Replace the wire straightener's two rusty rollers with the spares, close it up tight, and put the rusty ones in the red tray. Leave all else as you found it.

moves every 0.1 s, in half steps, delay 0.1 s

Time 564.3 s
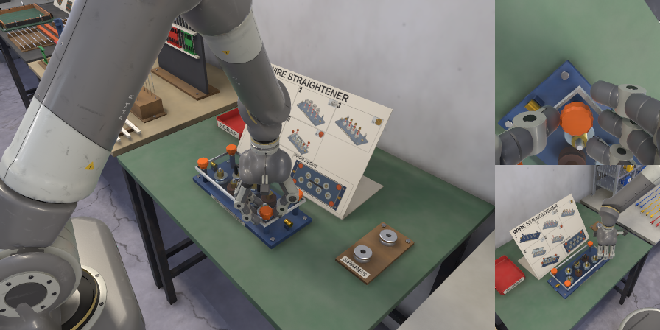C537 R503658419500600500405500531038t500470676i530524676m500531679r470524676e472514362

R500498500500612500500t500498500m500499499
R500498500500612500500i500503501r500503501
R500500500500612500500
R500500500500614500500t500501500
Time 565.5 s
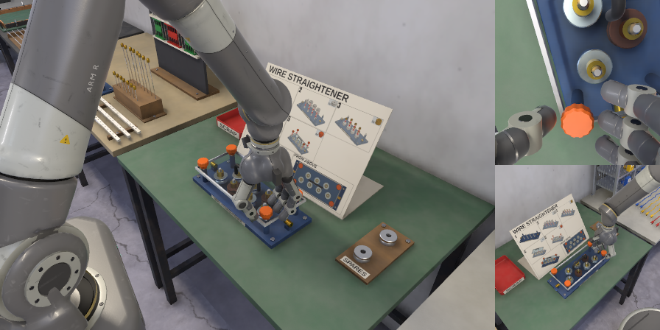C537 R503658419500600500598500518039t500468676i530530678m500530678r470530678e454513379

R500500498500616500500
R500500498500616500500
R498500500500616500500
R500500500500616500500
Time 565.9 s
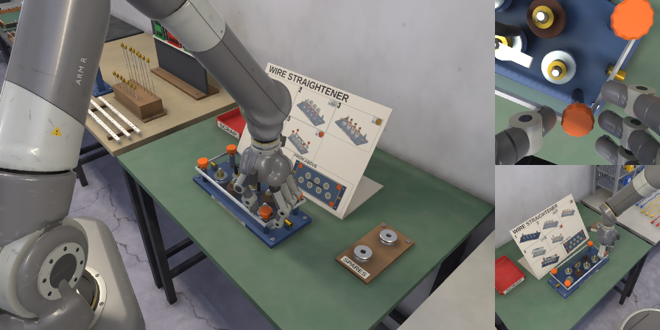C537 R503658419500600500575500434039t500468676i530530678m500530678r470530678e447515385

R500502500500616500500
R500500500500616500500
R500500500498616500500
R500500500498616500500
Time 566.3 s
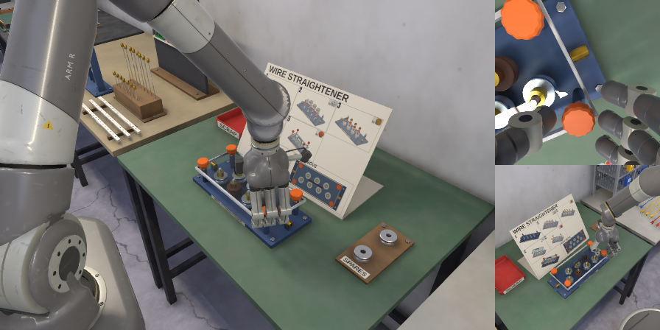C537 R503658419500600501495501400039t500468676i530530678m500530678r470530678e439518392

R500500500500616500500
R500500500500616500500
R500500498498616500500
R500502500498614500500
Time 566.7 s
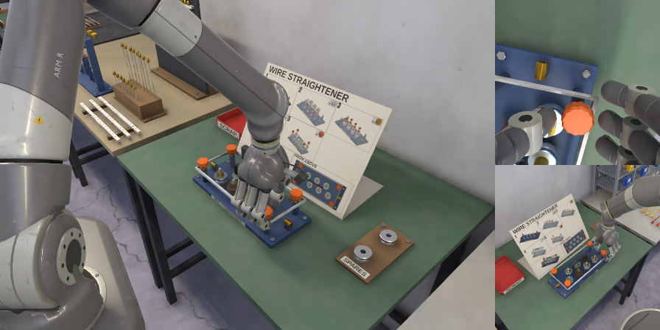C537 R503658419499600500419500442039t500468676i530530678m500530678r470530678e429525401

R500502500500580498500
R502500500500534498500
hold
hold
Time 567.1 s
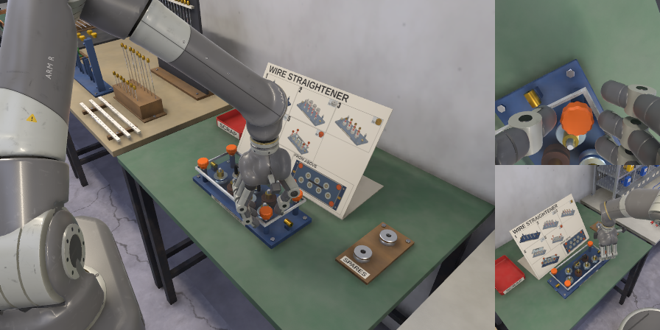C537 R503658419500600500401500487039t500468676i530530678m500530678r470530678e425529404

Rt500501500i500498500m500499500r500498500
Rt500509500i500490500m500490500r500490500
Rt500511500i500488500m500489500r500489500
Rt500501500i500499500m500499500r500499500
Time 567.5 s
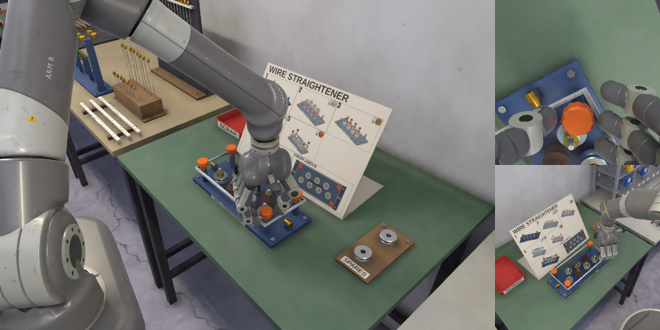C537 R503658419500600500401500486032t500471676i530526678m500526678r470526678e425529404

Rt500502499i500500499m500500499r500500499
Rt500506497i500500498m500497498r500500498
R500500500500498500500t500510496i500496498m500495498r500496498
R498500498500472500500
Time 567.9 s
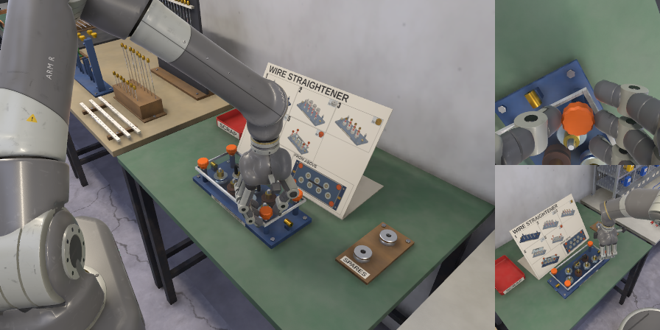C537 R503658419500600500401500486028t500474675i530522677m500526678r470523677e425529404

R498500498500434500500t500509498i500497500m500494499r500497500
R498498498500406502500t500509498
R498498498500390502500
R498500498500382500500t500509497i500498500m500493498r500498500
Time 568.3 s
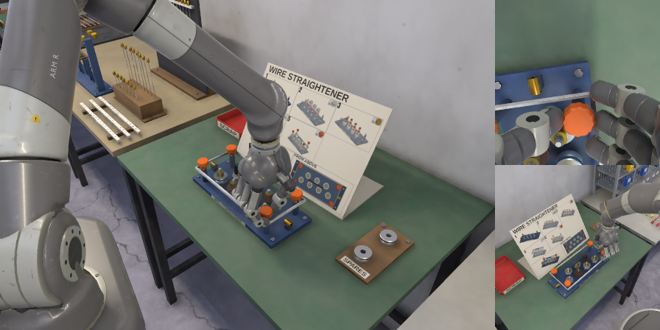C537 R503658419500600500422500437027t500475675i530519677m500526678r470519676e432523398

R498500498500380500500t500509497m500492498r500498500
R498500498500382500500
R500500498502382500500i500499500
R500498496502382500500t500509497m500491498r500499500
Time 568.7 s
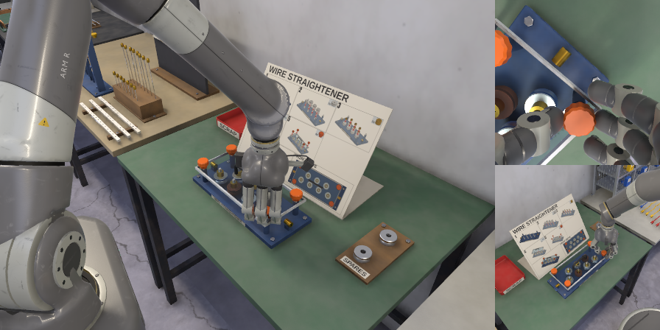C537 R503658419500600500502500400026t500476675i530518676m500526678r470518676e441517390

R500500498500382500500
R500500498500384500500i500499500
R502498498500384500500
R502500500500384500500
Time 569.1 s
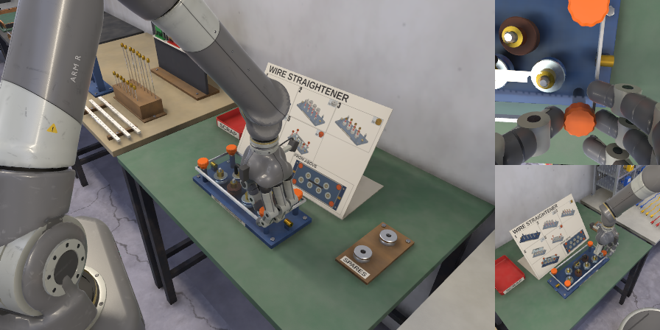C537 R502658419500600500579500439026t500476675i530517676m500526678r470517676e449514383

R502500500500382502500
R502500500500382502500
R502500502502384500500
R502500502502384500500
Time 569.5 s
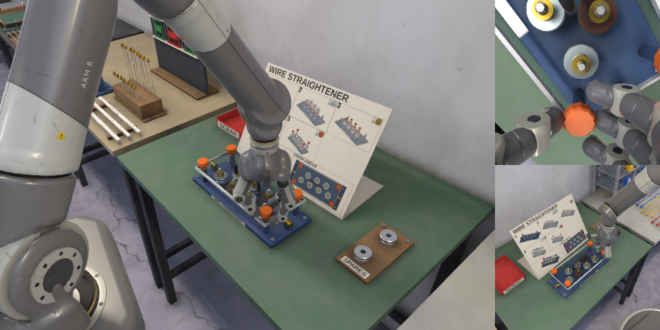C537 R502658419500600500597500524026t500476675i530517676m500526678r470517676e456512376

R500500502500384502500
R500500504500382502500
R500500504500382500500
R498500504500384500500
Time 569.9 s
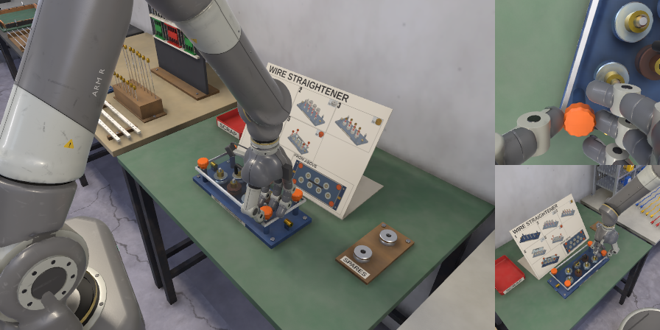C537 R503658419500600500541500591026t500476675i530517676m500526678r470517676e462512371

R498500504500384500500
R498500504500384502500
R496500504500386502500e522504482
R496500502500390500500
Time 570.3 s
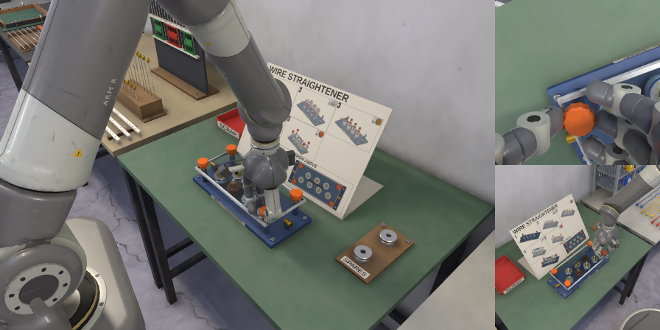C537 R503658419500600500455500590026t500475675i530517676m500525678r470517676e468513366

R496500502500390500500
R496500502500388500500
R496500500500388500500t500510497
R496500500500388500500
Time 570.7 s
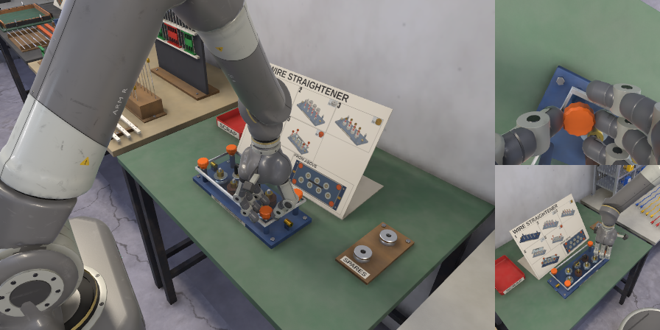C537 R503658419500600501403500525027t500475675i530517676m500525678r470517676e474514361

R496500500498388500500
R496500500498408500500
R496500500500450502500m500491497
Rr500499500
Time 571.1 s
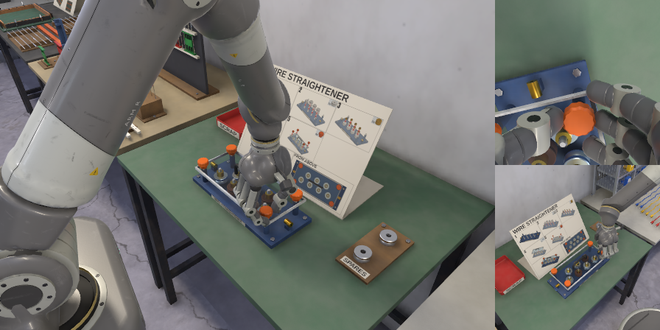C537 R503657419500600500412500453026t500475675i530517676m500525678r470517676e479516357

R496502498500500500500m500490497
hold
R496500498
R496500498500504500500t500506499m500494499
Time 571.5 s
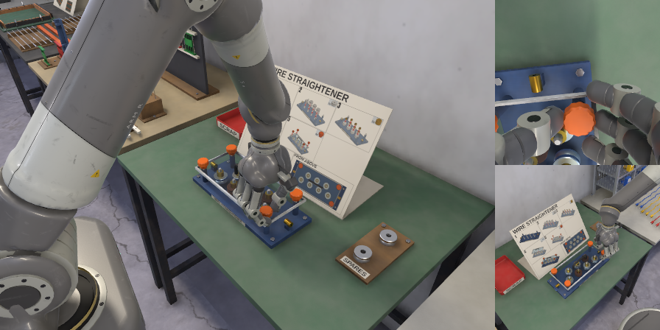C537 R503658419500600500413500451026t500475675i530517676m500525678r470516676e478516357

R496500498500510500500t500501500m500499500
R496500498500524502500t500499500i500501500m500501500r500502500
R498502498498550502500t500498500i500503500m500503500r500503500
R498502498498576500500t500497499i500505500m500504499r500505500
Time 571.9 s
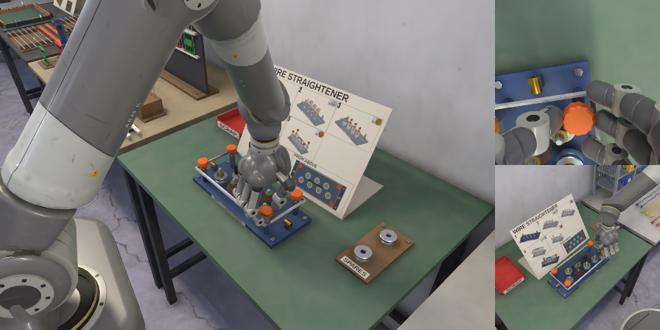C537 R503657419500600501407500463029t500473676i530517676m500526678r470517676e477515358

R498500500500598500500t500494500i500510501m500506500r500510501
R498500500500608500500t500493500i500510501m500503500r500510501
R500500500500610500500i500508501r500509501
R500500500500612500500t500498500i500505501
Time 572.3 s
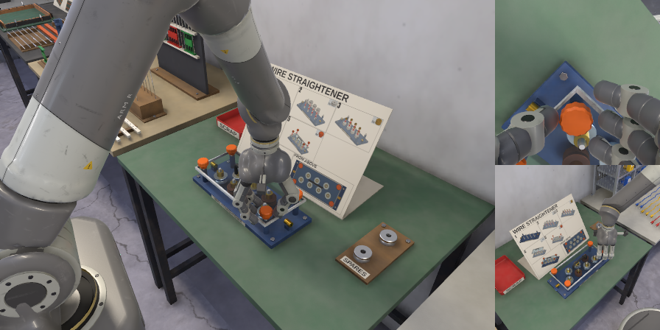C537 R502658419500600500407500536040t500468676i530526677m500531678r470526677e472514362

R500500498500612500500
R500500498500612500500t500501500
R500500500500614500500i500501500
R500498500500616500500
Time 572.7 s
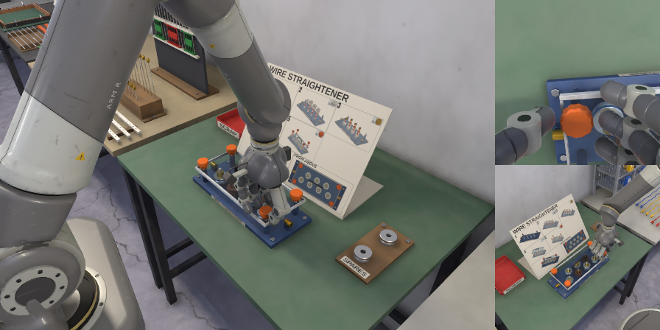C537 R502658419500600500467500594041t500466676i530530678m500531678r470530678e466512367

R500498500500616500500e469498527
R500500500500616500500
R500500502500616500500
R500500500500616500500
